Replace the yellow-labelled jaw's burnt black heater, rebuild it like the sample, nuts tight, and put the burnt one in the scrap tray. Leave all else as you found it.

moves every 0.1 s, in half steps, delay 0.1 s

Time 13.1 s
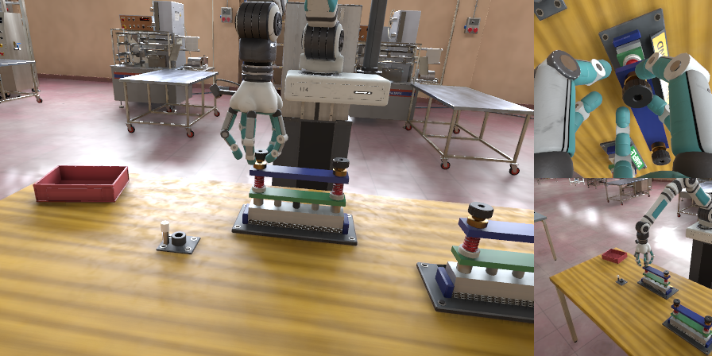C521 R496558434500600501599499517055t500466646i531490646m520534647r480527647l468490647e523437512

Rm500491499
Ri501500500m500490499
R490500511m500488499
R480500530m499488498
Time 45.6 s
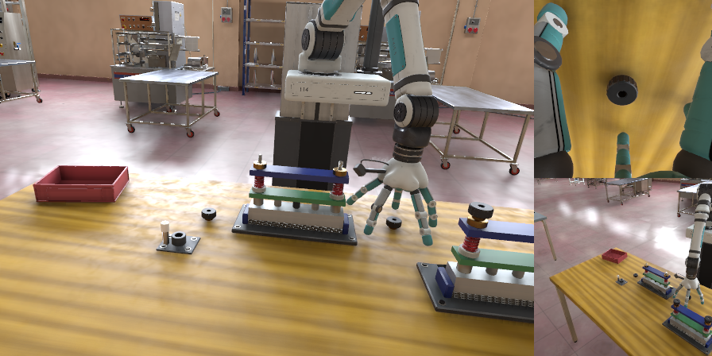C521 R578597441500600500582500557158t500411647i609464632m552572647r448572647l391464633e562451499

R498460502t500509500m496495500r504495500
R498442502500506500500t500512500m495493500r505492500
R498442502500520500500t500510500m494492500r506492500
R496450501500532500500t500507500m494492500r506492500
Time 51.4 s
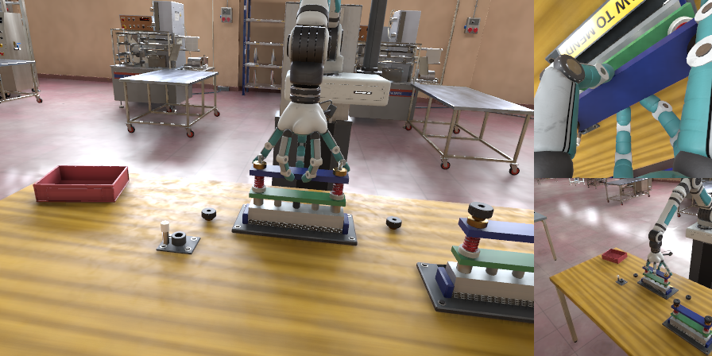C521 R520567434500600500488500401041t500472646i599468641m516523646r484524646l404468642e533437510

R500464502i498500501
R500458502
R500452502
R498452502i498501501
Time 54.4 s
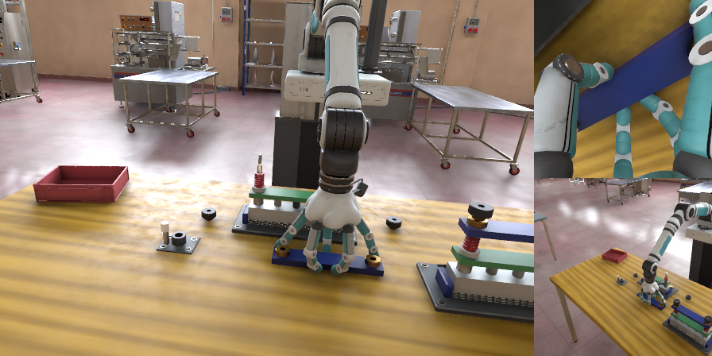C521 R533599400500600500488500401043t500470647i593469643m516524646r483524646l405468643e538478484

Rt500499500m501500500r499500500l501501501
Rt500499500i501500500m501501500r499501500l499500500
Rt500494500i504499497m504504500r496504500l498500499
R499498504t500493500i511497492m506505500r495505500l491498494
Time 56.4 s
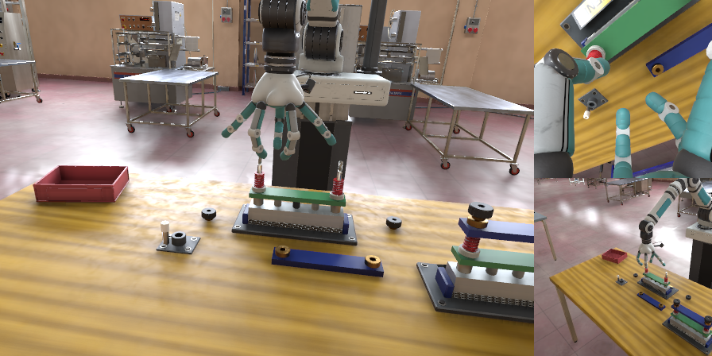C521 R505553431500600500488500401056t500464646i612464629m521529646r479529646l388464630e528436512

R467550538
R488566514
R500564502
R500552500
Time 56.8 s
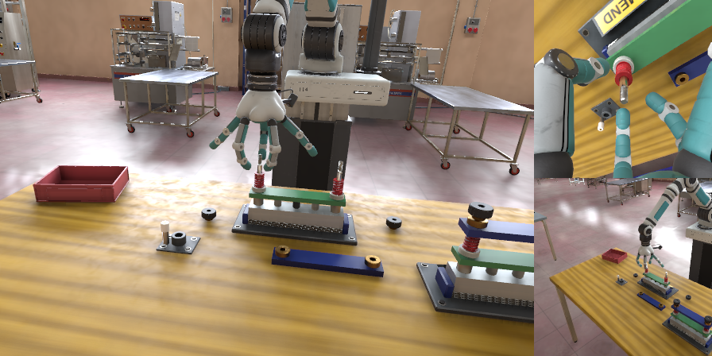C521 R499565438500600500488500401056t500464646i613464629m521529646r479529646l388464630e524436513

R500534502
R500522502
hold
R500502502
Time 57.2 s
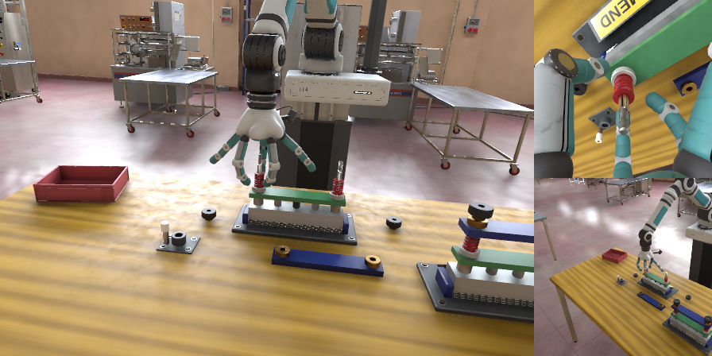C521 R499572437500600500488500401056t500464646i613464629m521529646r479529646l388464630e523440509

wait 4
R502498500
hold
hold
hold
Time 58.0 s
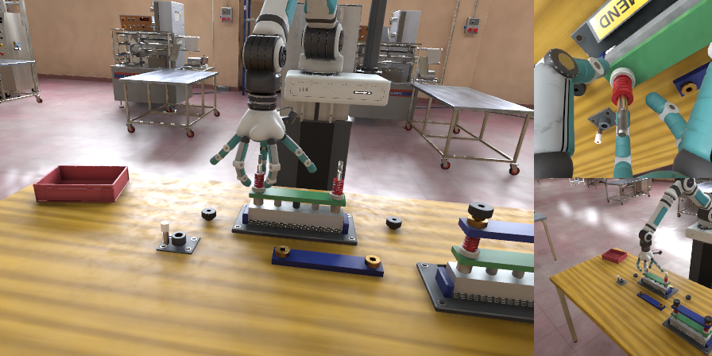C521 R499572437500600500488500401056t500464646i613464629m521529646r479529646l388464630e523441508

Rt500503500m499498500r502497500l499500499
R499500504t500504500m498497500r503496500
Rt500504500
Rt500504500m498497500r503496500
Rt500504500m498497500r503496500
Rt500504500m498497500r503496500
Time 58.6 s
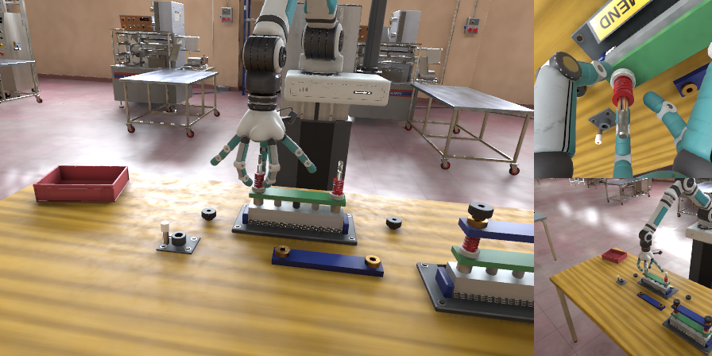C521 R499572437500600500488500401047t500469646i613464629m519526646r482525646l389464631e523441508

Rt500504500m498497500r503496500
Rt500504500m498497500r503496500
Rt500504500m498497500r503496500
Rt500504500m498497500r503496500
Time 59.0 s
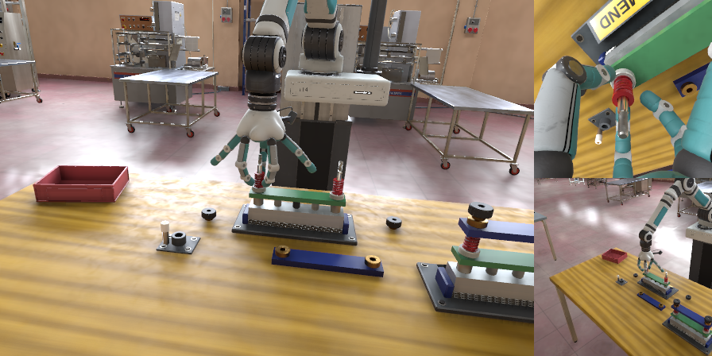C521 R499572437500600500488500401037t500474646i613464629m517523646r485520647l389464631e523441508

Rt500504500m497497500r503496500
Rt500504500m497497500r503496500
Rt500504500m497497500r503496500
Rt500504500m498496500r503496500
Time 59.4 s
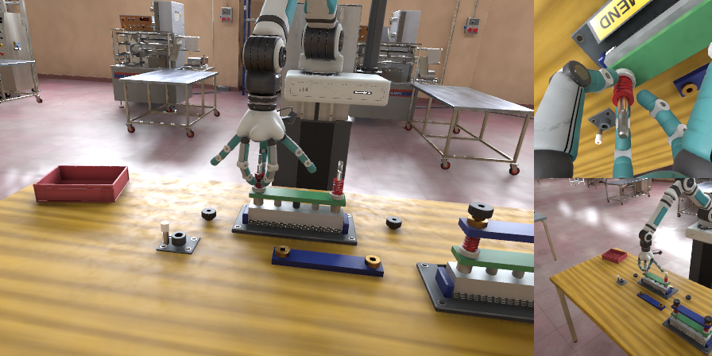C521 R499572437500600500488500401027t500479646i613464629m514519646r488516647l389464631e523441508

Rt500504500m498496500r503495499
Rt500499500m498496500r500499499
Rt500499500m497496500
R500498502m497496500
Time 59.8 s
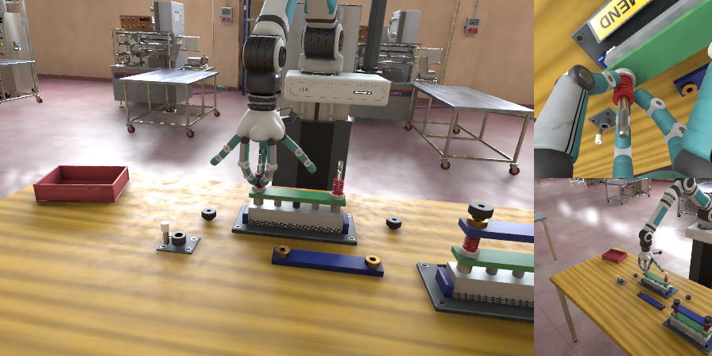C521 R499572437500600500488500401021t500481647i613464629m511515646r490514647l389464631e523440509

R500488502t500503499i500500501m499499499r502497499
R500474502t500508497i497501503m497497497r505494497l500500499
R500452502t500512494i494502505m495494495r507491495l503501503
R500434502t500510495i494502505r506492495l506502505
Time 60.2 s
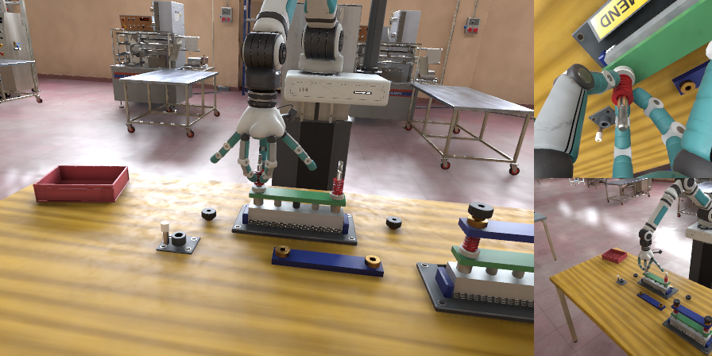C521 R499570437500600500488500401019t500482647i612464629m510514647r490513647l390464632e523439510

R500424502t500507496i494502505m497494497r505493496l506502505
R500426502t500508495i494502505m496494496r506493495l505502504
R500444502t500509495i494502505m495493496r506492495l505502503
R498462502t500510495i494502504l503501502
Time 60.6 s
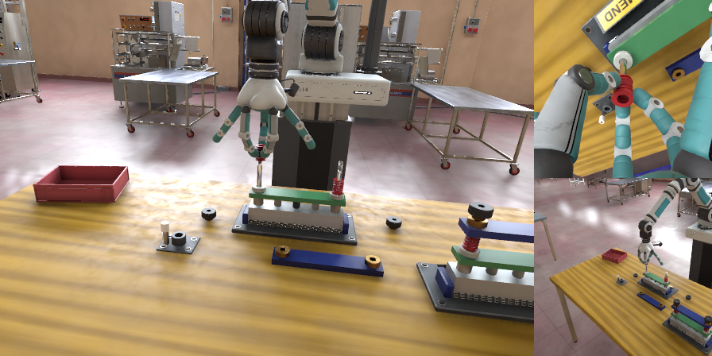C521 R499555437500600500488500401018t500482646i605466636m510514646r490513647l397466637e525433516

R493470507i493502504r506492495l503501502
R486474514i493502504l505502503
R469494534i493502504l505501503
R451520550i493502504
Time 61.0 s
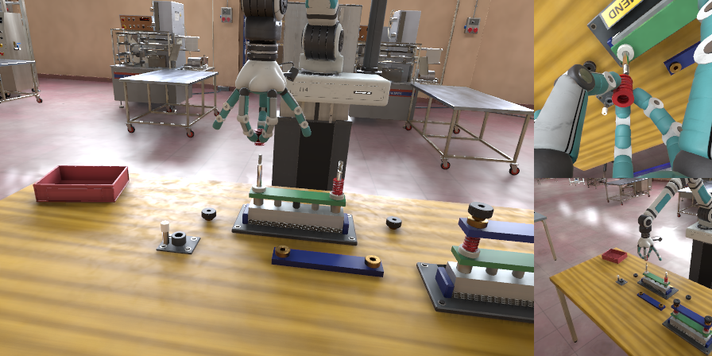C521 R497548439500600500488500401018t500483646i597469641m510514646r491513646l401468641e526430520

R441544559i494502503l503501502
R441562559
R448574553t500507497m497495497r505494497
R453582548t500508496m496495497r505493496
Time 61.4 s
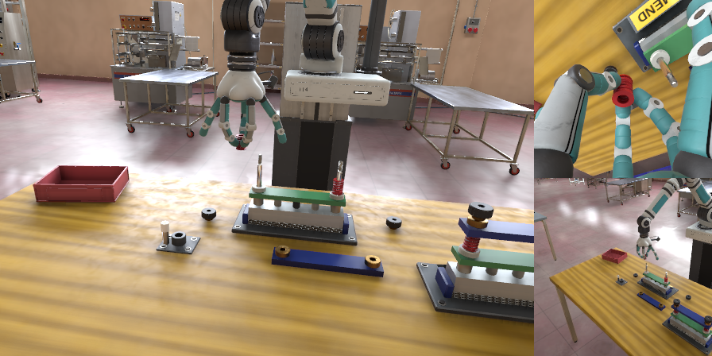C521 R486557450500600500488500401018t500483646i590471645m510514646r491513646l406469643e520431522

R460588541t500509495m496494496r506492495
R467592534t500510494m495493495
R478596525l500500499
R488592516t500510495m495493496
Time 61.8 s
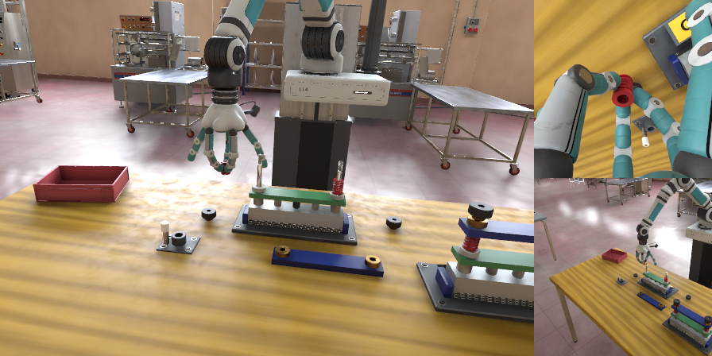C521 R477576458501600500488500401018t500483646i590471645m510514646r491513647l406470644e512438517

R495574509l501500500
R497552504l504501502
R500534500
R502522500t500508496m496495497
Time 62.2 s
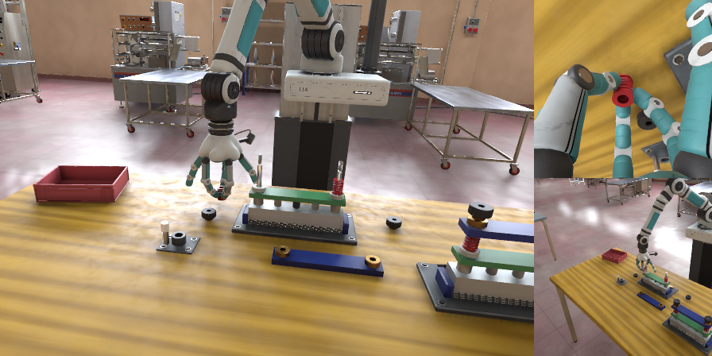C521 R475593461500600500488500401018t500483646i590471645m510514646r491513647l408470644e506447510

R502510502t500507497m497496498r505494496
hold
Rm496495497
Rm496496497r504494496
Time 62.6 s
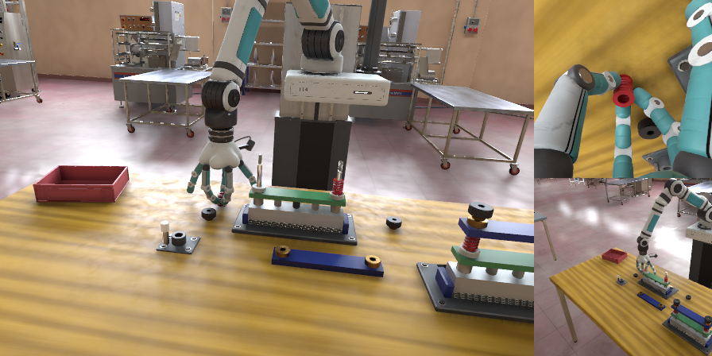C521 R475596460500600500488500401018t500482646i590471645m511514646r491513646l411471645e505449509

Rt500505497m497497498r503495497
R500500502t500502499m499499499r501498499
Rt500499500m501500500r501500500
Rm501501500r500501500
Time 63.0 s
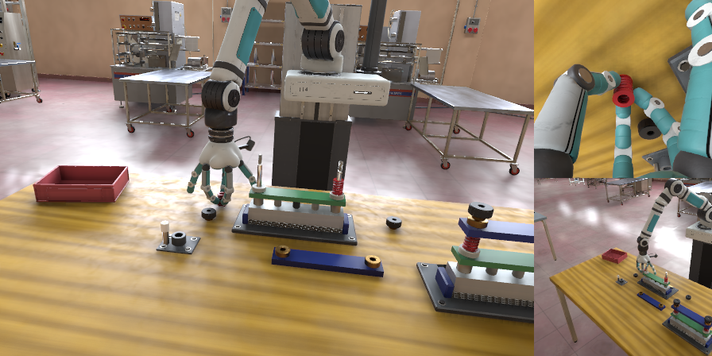C521 R475597460500600500488500401019t500482646i590471645m511514646r491513647l411471645e505449509

Rt500499500
R502502500t500499500m500501500r499501500
Rt500497500m502503500r498503500
R500498502t500493500i508497496m503505500r495506500l492497496
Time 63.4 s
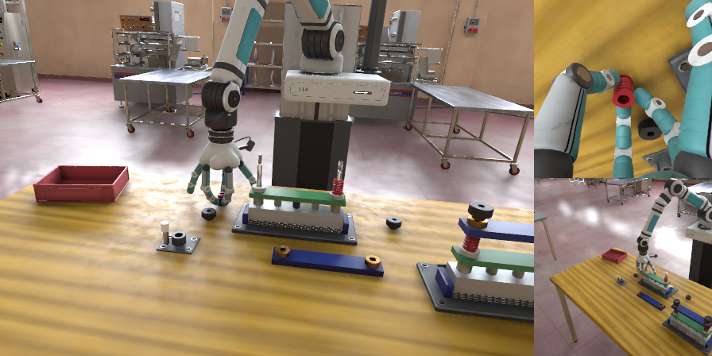C521 R475597460500600500488500401022t500480647i590471645m512515646r490515647l411471645e505449508

R500490502t500495500i515495491l487496492
R500462502i516495490l484495489
R502432502i513496491l485495489
R506408501i510497492
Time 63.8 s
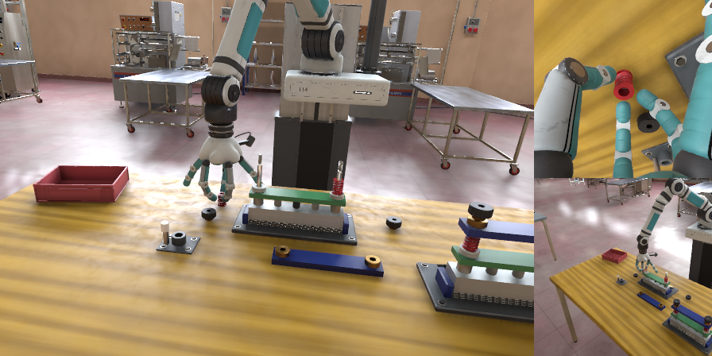C521 R475592460500600500488500401034t500475647i604466636m515520646r486520647l397467637e506447510

R510398497l493498495
R521394491l496499497
R532396486i502499498
R545402482
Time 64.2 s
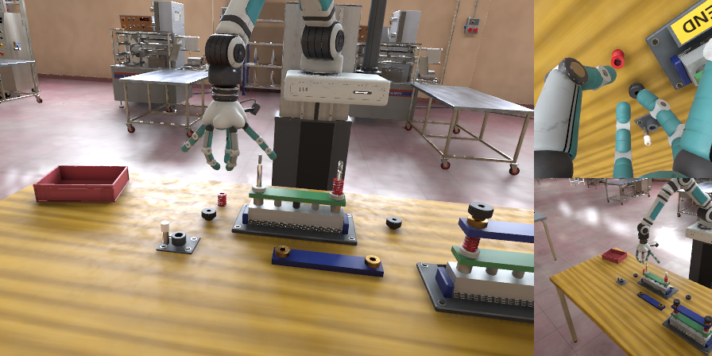C521 R478570459500600500488500401034t500475647i612464630m515520646r486520647l388464630e513435519

R556410477
R568418473
R577428468
R584440465
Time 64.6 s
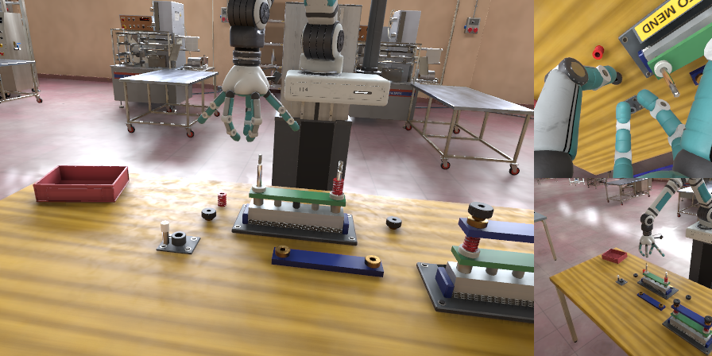C521 R492551453500600500488500401034t500475647i612463630m515520646r486520647l387464629e524427527

R588450464
R594462461
R597474459
R599488459
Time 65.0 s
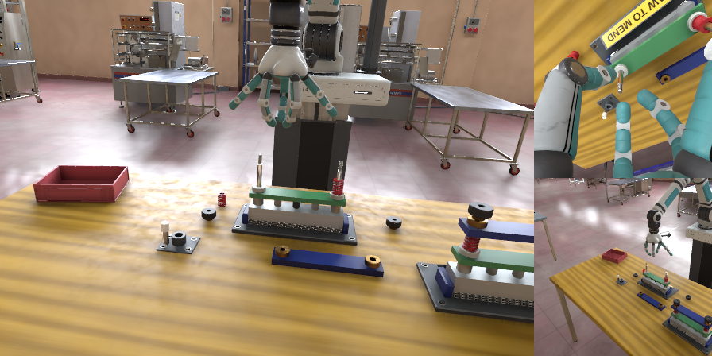C521 R512541445499600500488500401034t500475647i612463630m515520646r486520647l387464629e532424529

R599500459
R596520461
R588540464
R566566473
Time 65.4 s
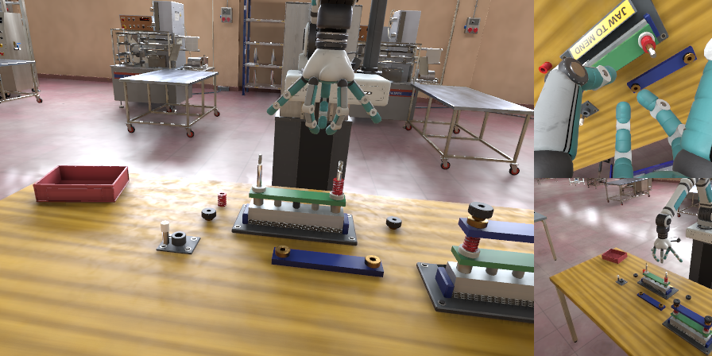C521 R533544436499600501488501401034t500475647i612463630m515520646r486520647l387464629e539426523

R545582482
R521584493
R504576501
R497564504
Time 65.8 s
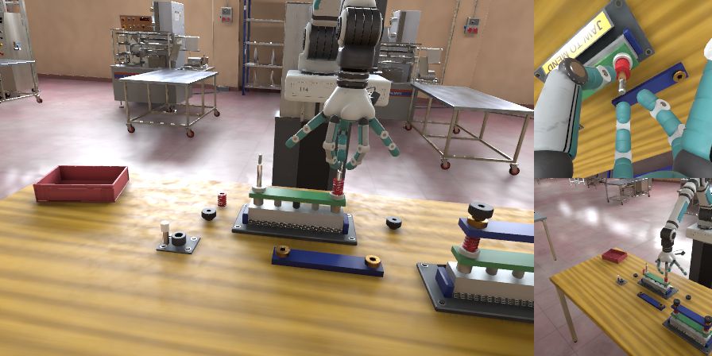C521 R542561432500600501488501401034t500475647i612463630m515520646r486520647l387464629e543434513

R497552504
R498536502
R498522502
R498508502
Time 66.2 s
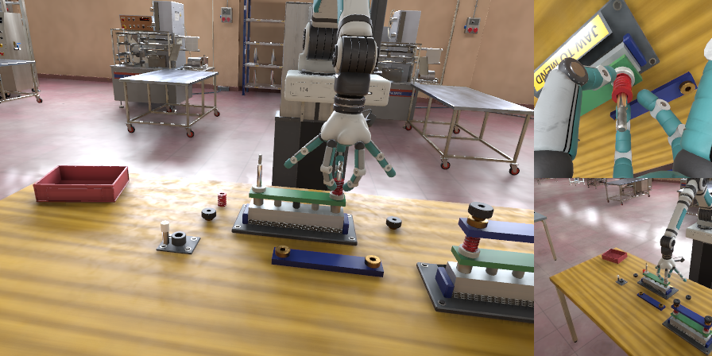C521 R542571432500600501488501401034t500475647i612463630m515520646r486520647l387464629e542439507

hold
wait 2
R498500502t500502500m499499500r501498500
R496502501t500505500m497497500r503496500
Rt500505500r503496500
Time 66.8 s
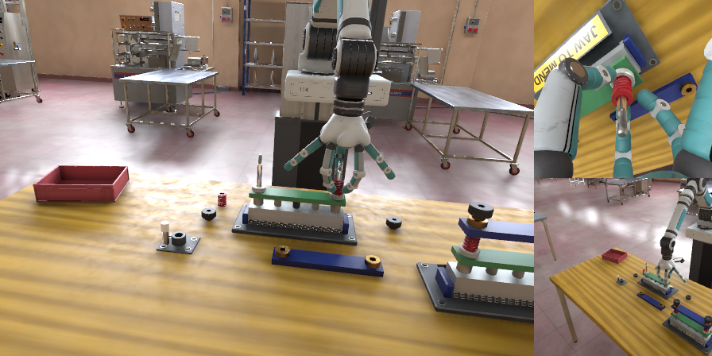C521 R542572432500600500488500401034t500475647i612463630m515520646r486520647l387464629e542439506

Rt500505500m497496500r503495500
Rt500505500m497496500r503495500
Rt500505500m497496500r503495500
Rm497496500r503495500
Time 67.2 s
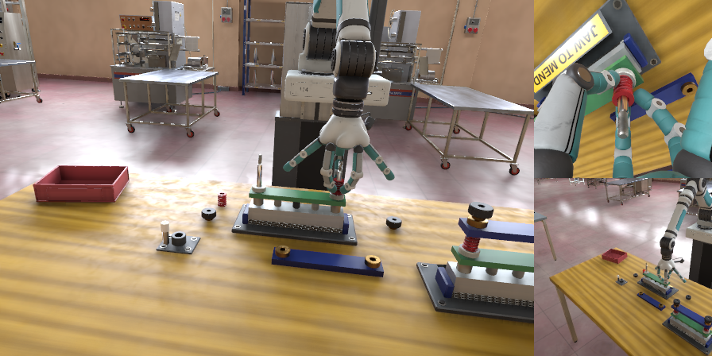C521 R541573432500600500488500401022t500481647i612463630m511516647r489515647l387464629e542439506

Rt500503498m499498499r502497498
Rt500507496i497501502m497496497r504495496l502500501
R500498502t500511494i494502505m495493495r506492494l505502504
R500488502t500512493i494502505r506491494l506502505
R498472502t500511494i494502505m494493495l506502505
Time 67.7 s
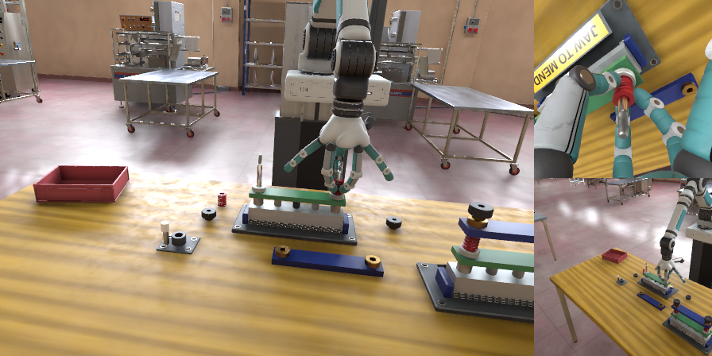C521 R541573432500600500488500401018t500483647i609464632m511514647r490514647l390464631e542439506

R498450502i494502505r506492495l506502505
R498434502i494502504l506502505
R500426502i494502504m495492495l506502504
R500428502i494502504l506502504
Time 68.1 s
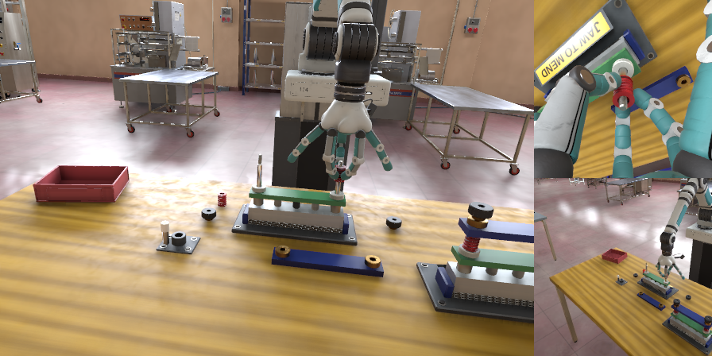C521 R541563432500600500488500401018t500483646i602467638m510514646r490513647l397467637e542435511

R498442502i493502504l507502504
R498460502i493502504l507502504
R504468501500498500500i493502504l506502504
R514470498500496500500i495502503l505502503
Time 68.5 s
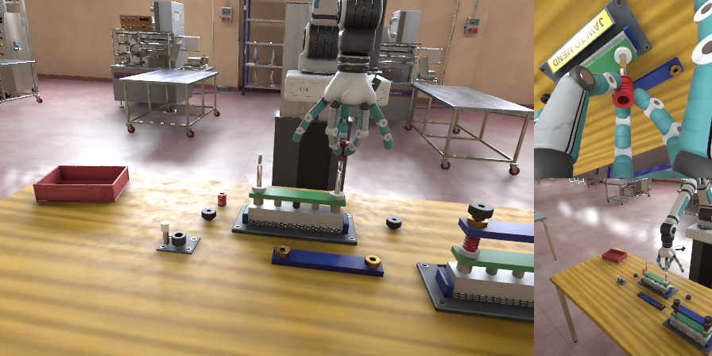C521 R541551432500600500488500401018t500483646i594469642m510514646r490513647l405469642e542431517

R537472493500494500500
R560480488500492500500l501500500
R579496485500490500500
R589512482500490500500i499500500l501500500
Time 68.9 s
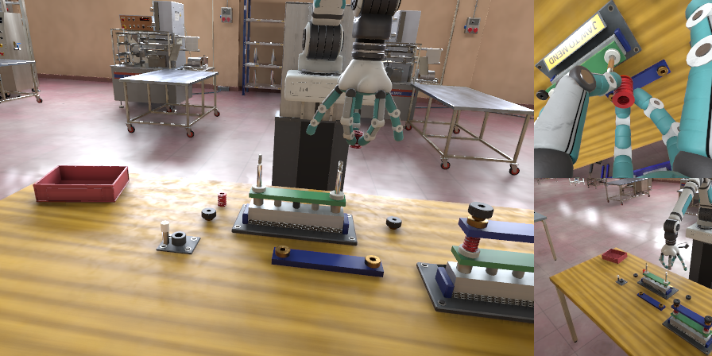C521 R549546430500600500493500400018t500483646i590471645m510514646r490513647l409471645e546430518

R592528480500490500500
R585540482500488498500
R579552485500488498500
R571560486498490498500
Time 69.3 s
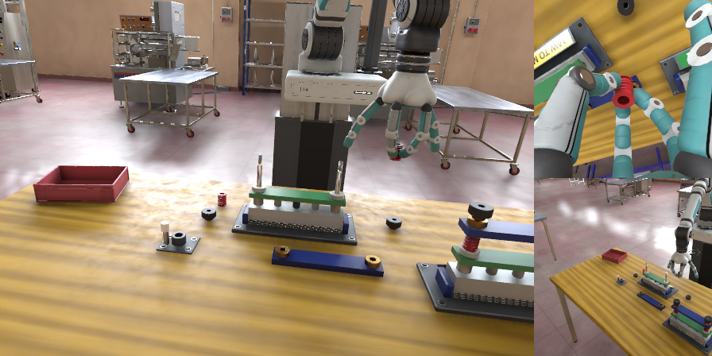C521 R569552426499600501501501400018t500483646i589471645m510514646r490513647l410471645e554435511

R562570486498490500500
R554578491498488500500
R541586494498488498500
R529590494498488498500
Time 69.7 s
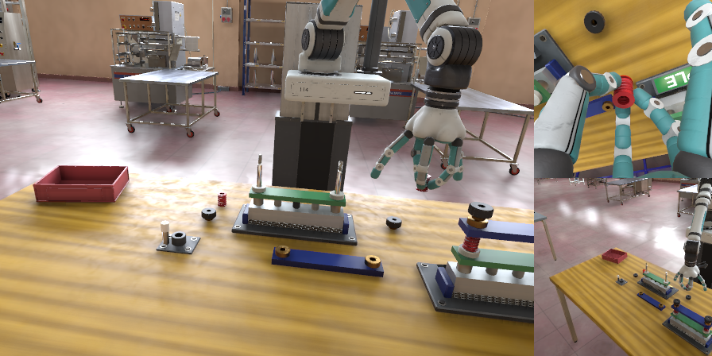C521 R584567423499600500509501400018t500483646i589471645m510514646r490513647l410471645e561445503

R519592497500490500500
R510586499500490500500
R504570501
R499550504
